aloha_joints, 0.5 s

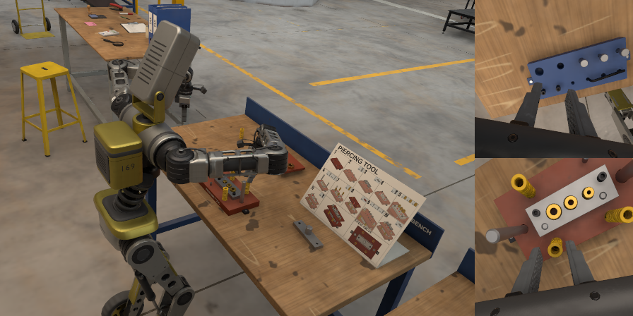R joints 93 25 -102 85 -72 84 -106, 437 -84 109, -25 7 -97, 28 96 -1, 33. L joints 125 77 -119 113 -81 91 4, 375 360 191, 0 0 -100, -50 -86 0, 33. Torso joints 416. Base. Camera -464 -1156 1032, 53 68 -51, 82 -56 10
[2.173, 1.336, -2.081, 1.974, -1.417, 1.588, 0.078, 0.30, 1.624, 0.443, -1.776, 1.491, -1.258, 1.466, -1.853, 0.30, 0.416, 0.000, 0.000, 0.000]

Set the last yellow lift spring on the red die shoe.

[2.177, 1.335, -2.078, 1.973, -1.414, 1.592, 0.078, 0.30, 1.684, 0.445, -1.784, 1.500, -1.207, 1.488, -1.850, 0.30, 0.414, 0.000, 0.000, 0.000]
